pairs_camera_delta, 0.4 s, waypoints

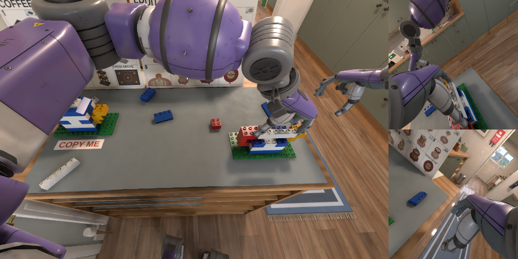R 428 -87 477, 0 57 82, -18 -80 56, 73, tips 15 3 124, 24 91 125, 6 91 125, -10 40 66. L 214 6 378, 0 57 82, -100 3 -2, 64, tips 15 8 124, 15 -97 125, 6 -45 63, -10 -43 56. Base. Head 15 55. Camera 435, 0 -57 -82

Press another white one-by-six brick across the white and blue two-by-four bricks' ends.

R: position x=+0 y=+0 z=+0 thumb thumb_x=+0 thumb_y=+1 thumb_z=+0 index index_x=+0 index_y=-1 index_z=+0 middle middle_x=+0 middle_y=-1 middle_z=+0 ring ring_x=+0 ring_y=+0 ring_z=-1 | L: position x=+1 y=+2 z=+3 rotation rx=+0.5 ry=+0.2 rz=+0.3 grip=-15 thumb thumb_x=+1 thumb_y=-32 thumb_z=+3 index index_x=+2 index_y=+32 index_z=+0 middle middle_x=+0 middle_y=+0 middle_z=+0 ring ring_x=+0 ring_y=+0 ring_z=+0 | base forward=+0 left=+0 turn_left=+0.0
